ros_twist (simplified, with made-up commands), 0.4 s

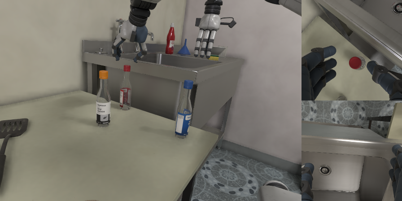R 541 -291 260, 0 0 -100, 0 100 0, 126, tips 0 -75 145, 23 74 147, 0 74 147, -23 74 147. L 808 -114 223, 41 -37 -83, -86 -47 -21, 51, tips 0 35 145, 23 -34 146, 0 -33 147, -23 -34 146. Camera 429 547 296, 35 -88 -31, -91 -40 9

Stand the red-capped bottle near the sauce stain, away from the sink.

right_twist: {linear: {x: 0.000, y: 0.000, z: 0.000}, angular: {x: 0.00, y: 0.00, z: 0.00}}
right_gripper: {position: 0.126}
right_thumb: {thumb_x: 0.000, thumb_y: 0.000, thumb_z: 0.000}
right_index: {index_x: 0.000, index_y: 0.000, index_z: 0.000}
right_middle: {middle_x: 0.000, middle_y: 0.000, middle_z: 0.000}
right_ring: {ring_x: 0.000, ring_y: 0.000, ring_z: 0.000}
left_twist: {linear: {x: -0.001, y: -0.001, z: -0.113}, angular: {x: 0.00, y: 0.00, z: 0.00}}
left_gripper: {position: 0.050}
left_thumb: {thumb_x: 0.000, thumb_y: -0.006, thumb_z: 0.000}
left_index: {index_x: 0.000, index_y: 0.004, index_z: -0.002}
left_middle: {middle_x: 0.000, middle_y: 0.007, middle_z: 0.000}
left_ring: {ring_x: 0.000, ring_y: 0.004, ring_z: -0.002}
